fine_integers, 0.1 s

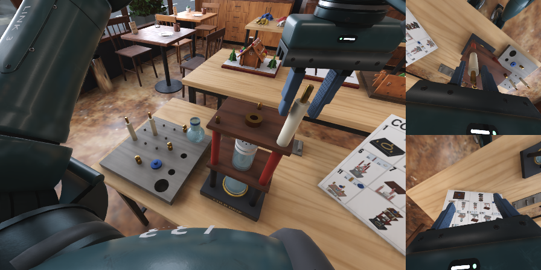R 338 -349 1105, -1 1 -100, 21 98 1, 88. L 369 -3 1117, 1 0 -100, -32 95 0, 36. Base. Head 27 45. Camera 102 37 1273, 63 32 -70, 45 -89 0
33828,-34878,110468,-3335,-31180,-98,8840,36926,-306,111675,-5151,30906,4,3595,0,0,0,4690,7788

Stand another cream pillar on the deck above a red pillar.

33834,-34890,110430,-3337,-31179,-100,8840,36927,-305,113475,-5157,30917,12,3595,25,19,4,4685,7789
